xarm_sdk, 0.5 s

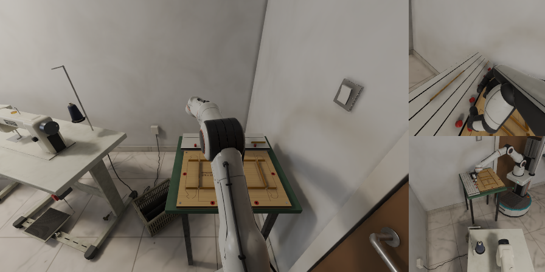R 700 -263 853, -1 0 -100, -23 -97 0, 27, tips 22 30 159, 24 94 157, 9 62 106, -14 57 94, -30 55 84. Base. Head -23 36. Camera 23 121 1473, 74 -32 -59, -39 -92 0
arm.set_servo_cartesian([700.4, -262.9, 853.0, 179.9, 0.6, -13.2])
arm.set_gripper_position(168)
arm.move_thumb(22.3, 29.9, 159.5)
arm.move_index(24.1, 94.4, 156.7)
arm.move_middle(9.0, 61.9, 105.8)
arm.move_ring(-13.7, 56.9, 93.6)
arm.move_little(-30.1, 55.4, 84.4)
base.move(0.0, 0.0, 0.0)
head.move(-22.9, 35.9)

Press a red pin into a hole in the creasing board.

arm.set_servo_cartesian([700.7, -262.9, 853.9, 179.9, 0.0, -13.1])
arm.set_gripper_position(48)
arm.move_thumb(24.0, 46.7, 154.8)
arm.move_index(24.6, 86.1, 156.9)
arm.move_middle(8.9, 62.0, 105.8)
arm.move_ring(-13.8, 56.9, 93.5)
arm.move_little(-29.7, 55.4, 84.6)
base.move(-0.1, 0.0, 0.0)
